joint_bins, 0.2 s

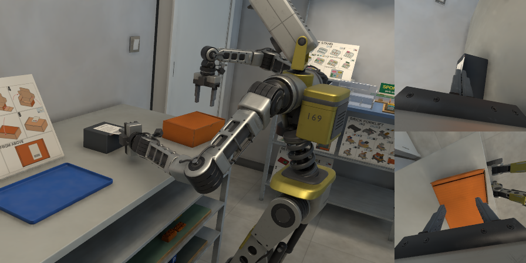R joints 100 32 -93 90 -82 92 -31, 479 -128 147, 0 0 -100, -100 1 0, 70. L joints 6 54 -20 101 -56 2 21, 552 292 78, 92 -38 -7, -8 -1 -100, 0. Torso joints 427. Base. Camera -392 1252 540, 52 -80 -31, -82 -57 10

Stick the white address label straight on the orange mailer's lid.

128 128 128 128 128 128 128 162 144 148 104 133 138 116 141 0 128 128 128 128
